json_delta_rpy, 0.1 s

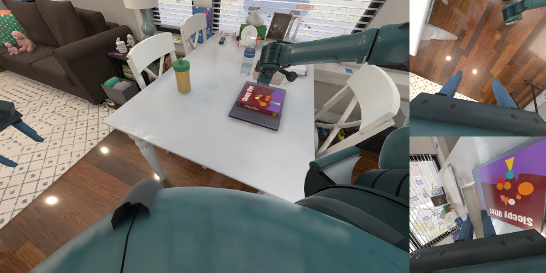R 571 -481 156, 54 -56 -63, -43 46 -78, 18. L 462 349 156, -1 0 -100, -88 47 0, 68. Camera 101 -26 472, 59 -21 -78, -34 -94 0

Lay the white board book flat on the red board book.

{"right": {"position": {"x": -0.4, "y": -0.1, "z": -4.7}, "rotation": {"roll": -0.1, "pitch": 0.3, "yaw": 0.3}, "grip": 0.00}}
